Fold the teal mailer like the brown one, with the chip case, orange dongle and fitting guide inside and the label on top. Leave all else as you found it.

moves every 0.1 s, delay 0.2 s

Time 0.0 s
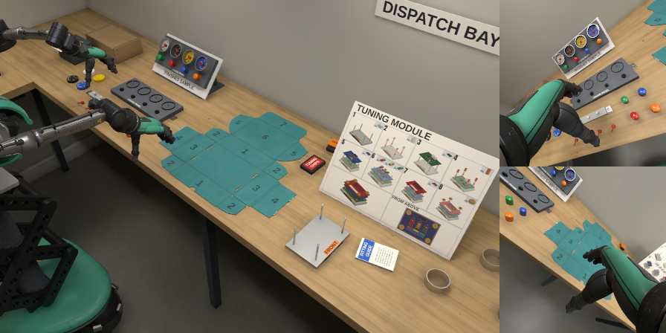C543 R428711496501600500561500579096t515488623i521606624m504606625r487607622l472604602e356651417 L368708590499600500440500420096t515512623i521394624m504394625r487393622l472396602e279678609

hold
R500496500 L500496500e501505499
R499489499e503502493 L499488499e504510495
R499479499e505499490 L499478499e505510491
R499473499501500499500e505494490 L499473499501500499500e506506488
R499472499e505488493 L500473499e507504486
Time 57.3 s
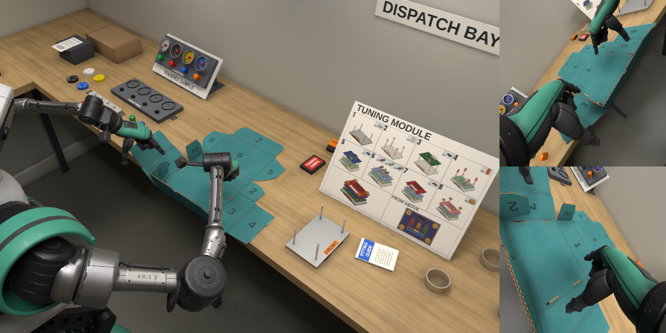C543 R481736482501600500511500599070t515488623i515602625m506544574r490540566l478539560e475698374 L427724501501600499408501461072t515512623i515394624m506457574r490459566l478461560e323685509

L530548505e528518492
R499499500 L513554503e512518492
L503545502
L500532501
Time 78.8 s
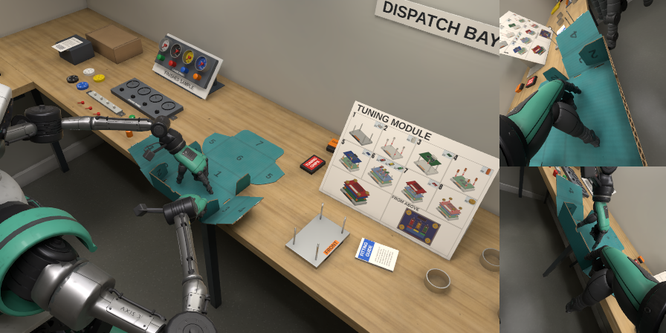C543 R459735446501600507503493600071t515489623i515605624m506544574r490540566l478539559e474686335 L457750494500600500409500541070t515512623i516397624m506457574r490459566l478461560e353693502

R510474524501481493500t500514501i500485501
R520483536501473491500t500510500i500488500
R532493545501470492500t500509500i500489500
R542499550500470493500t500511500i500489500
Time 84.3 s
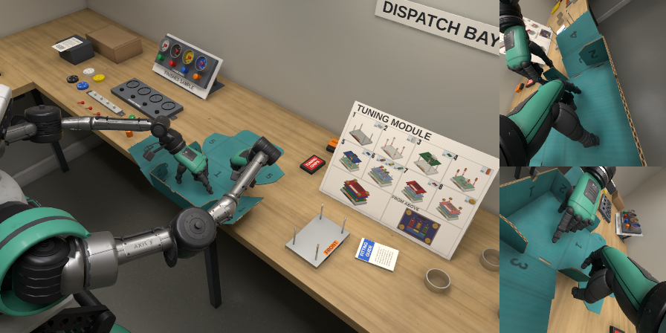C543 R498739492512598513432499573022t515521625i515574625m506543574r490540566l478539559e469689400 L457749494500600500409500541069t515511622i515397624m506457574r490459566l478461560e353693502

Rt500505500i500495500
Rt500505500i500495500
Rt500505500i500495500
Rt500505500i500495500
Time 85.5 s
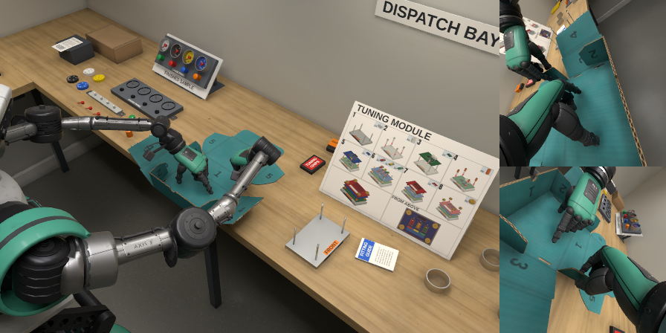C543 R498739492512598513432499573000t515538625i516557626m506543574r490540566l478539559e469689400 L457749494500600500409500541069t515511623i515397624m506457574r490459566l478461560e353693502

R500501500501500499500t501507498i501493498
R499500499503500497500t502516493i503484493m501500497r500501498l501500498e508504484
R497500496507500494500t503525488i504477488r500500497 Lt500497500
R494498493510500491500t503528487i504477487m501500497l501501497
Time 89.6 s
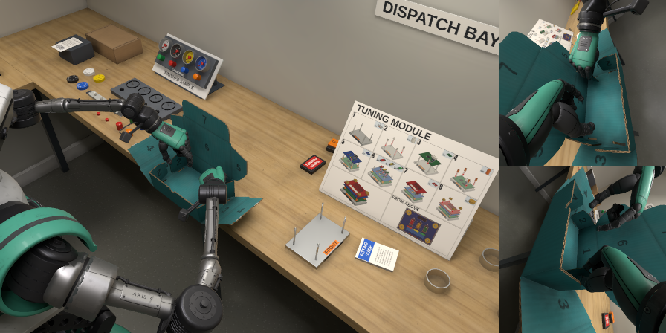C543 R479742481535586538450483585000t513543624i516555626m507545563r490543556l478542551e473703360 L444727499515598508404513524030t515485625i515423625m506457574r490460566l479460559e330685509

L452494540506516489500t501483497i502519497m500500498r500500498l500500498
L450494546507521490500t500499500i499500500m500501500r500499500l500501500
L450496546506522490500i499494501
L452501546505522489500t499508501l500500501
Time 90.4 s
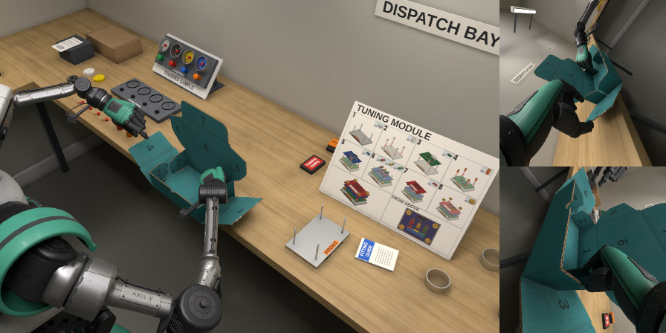C543 R479742481535586538450483585000t514543624i516555626m507545563r490543556l478542551e473703360 L408725530553584504434538565028t515483624i515423625m506457574r490459566l479461559e299686503

L489541513492494488500e501528490
L496537505492490492500e498527488
L498527502494491495500e498522489
L500514502497495498500
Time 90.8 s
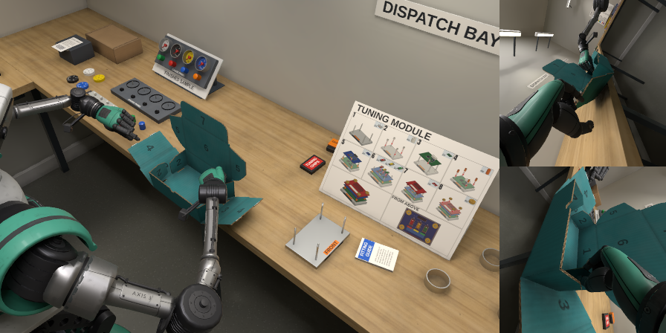C543 R479742481535586538450483585000t514543624i516555626m507545563r490543556l478542551e473703360 L402738537567574499441554560028t515483624i515423625m506457574r490459566l479461559e299695500

L501506501
hold
hold
hold
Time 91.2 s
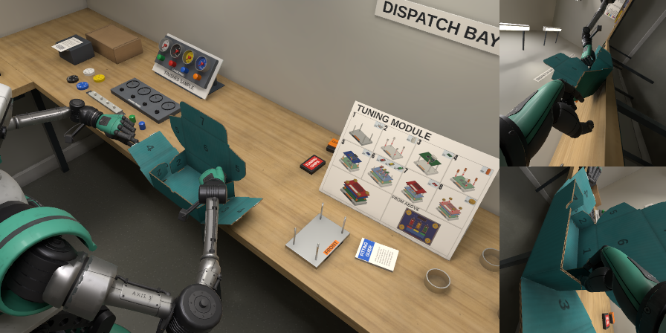C543 R479742481534586538450483585000t515543624i516555626m507545563r490543556l478542551e473703360 L402742537569573500440557556028t515483624i515423625m506457574r490459566l479461559e299698498

hold
hold
L500499500
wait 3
Rt511527487i507468483 L504502497497500497500
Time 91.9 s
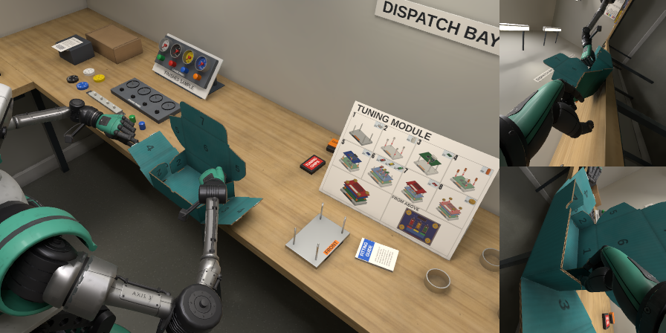C543 R479742481534586538450483585000t515543624i516555626m507545563r490543556l478542551e473703360 L402741537568573500440557556028t515483624i515423625m506457574r490459566l479461559e299698498

Rt511531484i508465480 L509502494495500494500
Ri508464479 L514499489492501493500e508518494
Rt511532483 L516493487491501494500e509519494
L517488486492502496500e509516495
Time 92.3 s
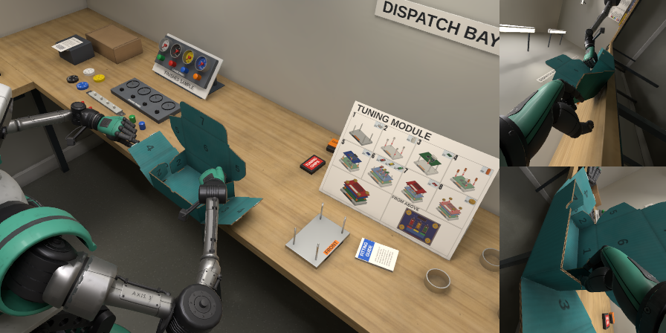C543 R479742481534586538450483585000t515543624i516554626m507545563r490543556l478542551e473703360 L405741534573568495444564552028t515483624i515423625m506457574r490459566l479461559e301702497

L518484486494503498500e509511497
L519484485495503498500e510513495
L520486483495502497500e509515493
L521488482496500496500e507514493
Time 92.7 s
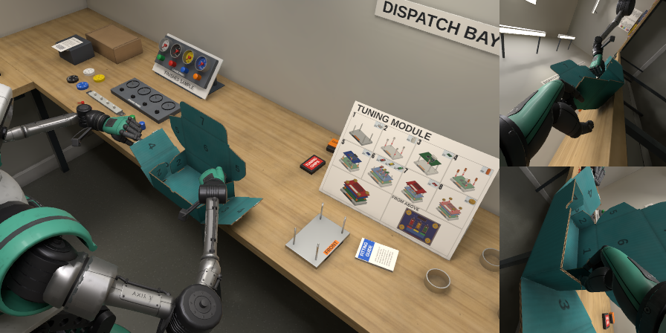C543 R479742481534586538450483585000t515543624i516554626m507545563r490543556l478542551e473703360 L412736528575564486448571548028t515483624i515423625m506457574r490459566l479461559e304707495

L522490481497500497500
L523492481497500497500
L523494480497500497500
L524497479497500497500
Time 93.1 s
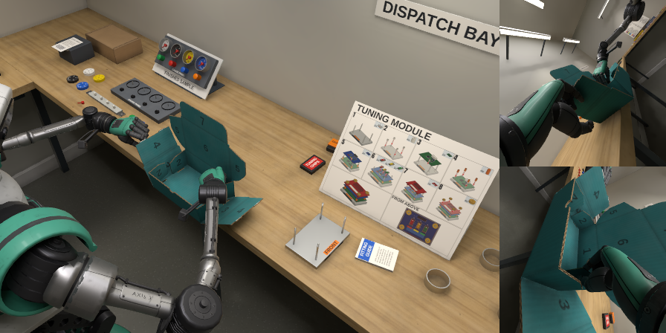C543 R479742481534586538450483585000t515543624i516554626m507545563r490543556l478542551e473703360 L420731520578560483452575544028t515483624i515423625m506457574r490459566l479461559e307712493

L524500480498500498500t500499500i500501500
L523505480499500498500t501494500i501505500m500500499r500500499l500500499e511508497
L522508481500500500500t500499500i500501500m500499500r500501500l500501500
L517510485503500504500l500500501
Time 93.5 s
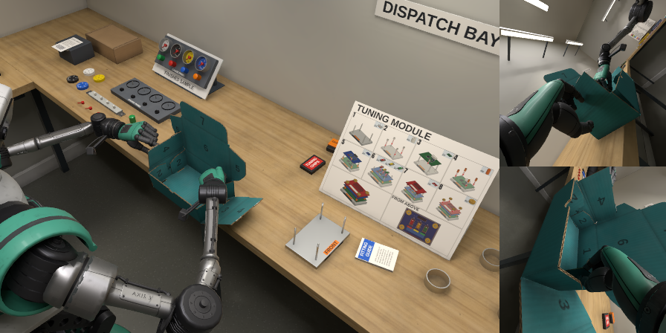C543 R479742481535586538450483585000t515543624i516554626m507545563r490543556l478542551e473703360 L429730512580557481454578542026t515482624i515425625m506457574r490459566l479461559e311716491

L513509490507500509500l500500501
L509507494511500512500i500497500
L506506495514500515500t500498500i501501500
L505506497515500516500t500495500i501506500m500500499r500499499l500500499
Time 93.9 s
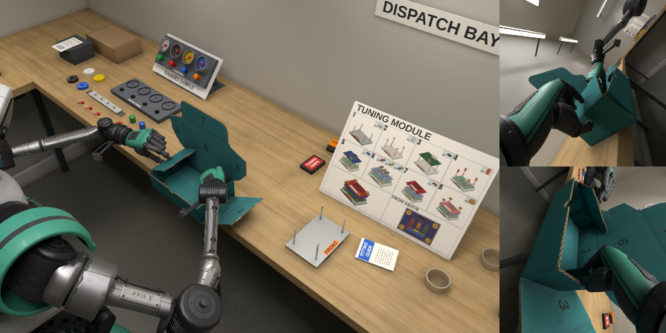C543 R479742481535586538450483585000t515543624i516554626m507545563r490543556l478542551e473703360 L434734507574565486447570548027t515482624i514424625m506456574r490460566l478461560e313714493

L504505497514500516500t501486498i502516498m500500497r500500498l501500497
L504506497514500516500t501490498i502512498r500500497
L504507497514500516500t500498499i501506499m500500497r500500497e508476516
L504507498513501516500m500500498l500499498e513477515
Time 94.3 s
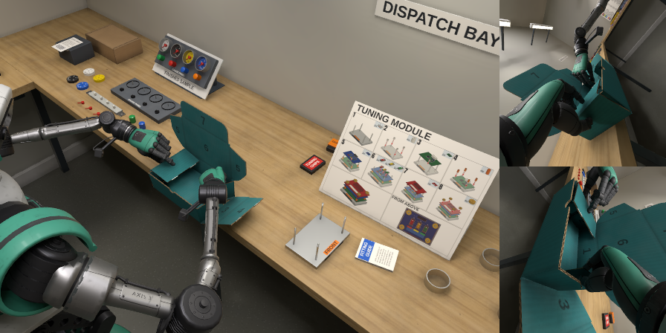C543 R479742481535586538450483585000t515543624i516554626m507545563r490543556l478542551e473703360 L436736506559581501435547560016t515474623i515430625m506456572r490460564l479461558e313705500

L503507498512501517500i500501500r500499498e516481512
L503508498511501518500t500499500
L503508499511500519500t500500501
L503508499514500521500t501496500i501505500
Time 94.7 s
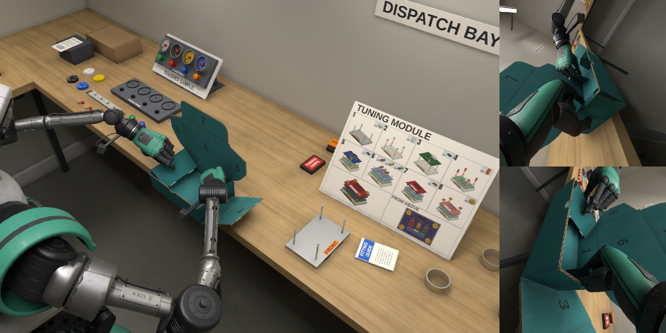C543 R479742481534586538450483585000t515543624i516554626m507545563r490543556l478542551e473703360 L436739505537591517428516567017t515475623i515431624m506456570r490459562l479460556e319697505

L503507499517500523500r500500501l500500501
L503506500519500524500i501506500
L502506500519500523500t500495499i500505499
L501504501514500517500i500505499
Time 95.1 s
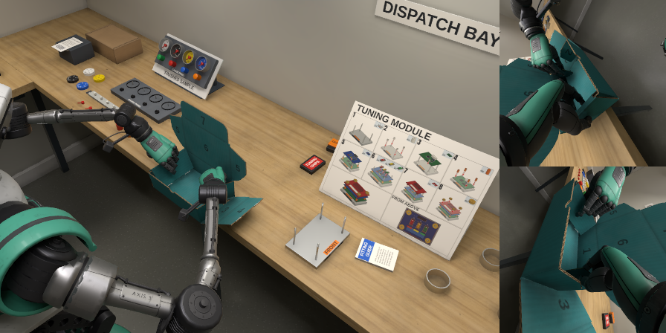C543 R479742481534586538450483585000t515543624i516554626m507545563r490543556l478542551e473703360 L436741506508592539429478566012t516472623i516434625m506456570r490459563l478460557e331692507

Rt511531484 L499502503507500509500t500495499m500500499r499500498l500500499
L498501504502500503500t500494499i501505499m500500498l500500498
L497501504t500494499i501506499r500499498
L498500503500500500500t500494499i501508499
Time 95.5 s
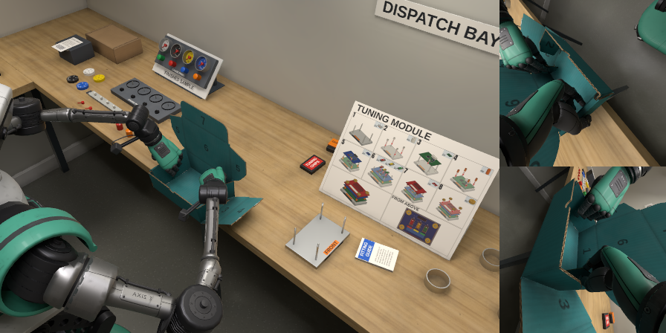C543 R479742481534586538450483585000t515543624i516554626m507545563r490543556l478542551e473703360 L435741506498587549432463563009t516470623i515435624m506456569r490459561l478460556e339690507

L498500503t500494499i501509498
Lt500493498i501511497
Lt501491498i502513497
Lt501490497i502514496
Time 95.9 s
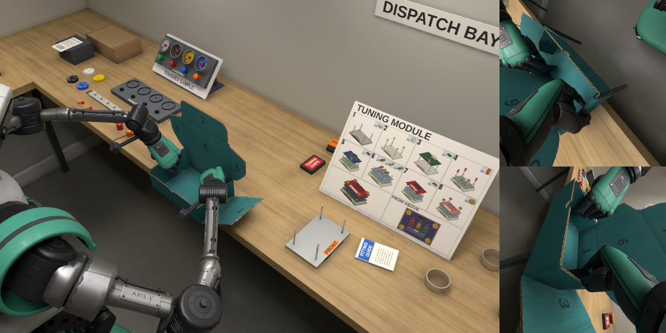C543 R479742481534586538449483585000t515543624i516554626m507545563r490543556l478542551e473703360 L434741507497587549432462563007t515468623i515436624m506456568r490458560l478460555e339689507

Lt501489497i502515496
L499501502498500498500t501488497i503516495
L499501502496500496500t501487496i503517494r500500499
R500505501 L499502502494500494500t501485496i503518494m500500499l501500499
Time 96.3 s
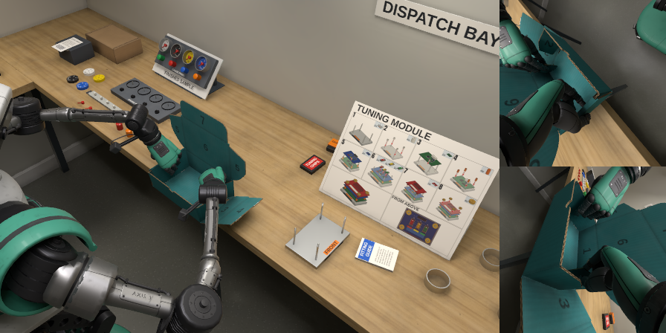C543 R479742481534586538449483585000t515543624i516554626m507545563r490543556l478542551e473703360 L434742507498588548432463563005t515467623i515438625m506456568r490458560l478460555e338690507

R500504501 L499503502494500493500t501489497i502514496
R500502501 L499502502495500495500t501496499i501504499m500499500l500499500
R500501500 Lt500501500i500499500m500500501r500500501l499500501
R501500501i509464478 L500500501498500498500
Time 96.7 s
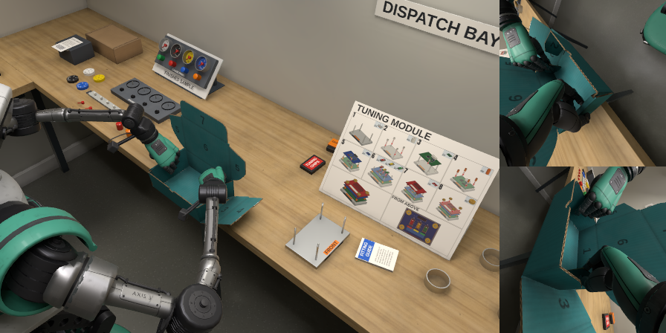C543 R479742481534586538449483585000t515543624i516554626m507545563r490543556l478542551e473703360 L434742507504591542429473565004t515466623i516438625m506456567r490459560l479460554e334691507

R501499501 L500499500498500497500
L500495501494500494500
L499492501490501489500t500498500
R499501500499500500500 L499492502487500485500t500497499i500502500
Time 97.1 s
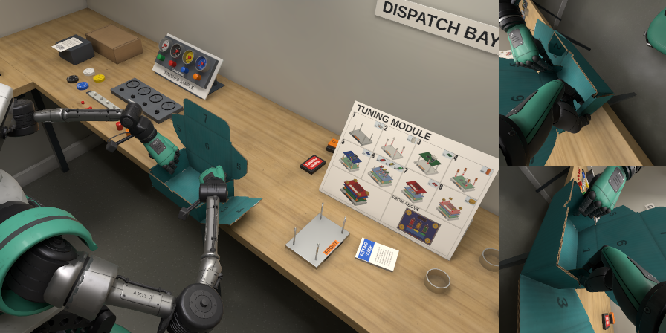C543 R479741481534586537450483585000t515543624i516554626m507545563r490543556l478542551e474703360 L434741507508592539428478566008t515469624i516436625m506456568r490459561l478460555e332692507

L497495502486500484500t500496499e475506498
L497497503485500484500t501495498i501504499
L497499503486500484500t501493498i501505499
R501502500 L498500503488500486500t501492498i501506499
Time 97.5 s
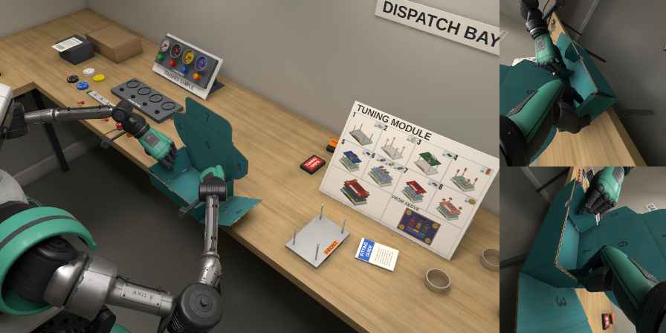C543 R478741481534586537449484585000t515543624i516554626m507545563r490543556l478542551e474703360 L434739507527594520427506568010t515471624i515434626m506456568r490459561l478460555e323694506

L499501502491500490500t500495499m500500506r500501505l501501504
L500500502495500494500t501487497i501513496m500500504r500501503l501501503
Lt502479493i503521492m500499500r499500500l501500500
Lt502476492i503522491m500500497
